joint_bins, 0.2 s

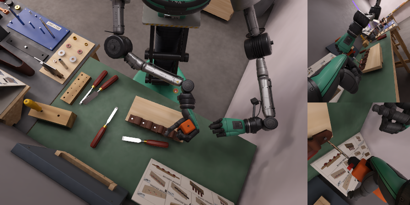R joints 54 6 -74 77 -23 -64 -12, 623 42 1008, 81 -56 -16, 53 82 -21, 22, tips 18 -7 123, 18 32 98, 5 28 85, -8 24 83, -19 28 88. L joints 45 33 -29 50 110 -86 -94, 534 208 928, 3 -50 -87, -6 86 -50, 0, tips 21 -44 81, 18 -48 124, 6 -44 74, -10 -40 66, -22 -39 60. Torso joints 342. Base. Camera 718 -75 1732, -33 2 -94, -6 100 4

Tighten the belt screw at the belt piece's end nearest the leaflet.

128 127 128 127 128 128 128 21 128 128 128 128 128 128 128 128 128 128 128 128 128 128 128 128 128 128 128 128 128 128 0 128 128 128 128 128 128 128 128 128 128 128 128 128 128 128 128 128 128 128
